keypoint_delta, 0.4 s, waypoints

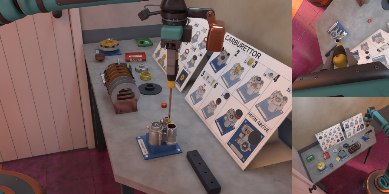R 70 313 704, 0 100 0, 24 0 97, 33. Camera 581, 0 50 87, 100 0 0

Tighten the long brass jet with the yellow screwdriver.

R499501501536501515465501485
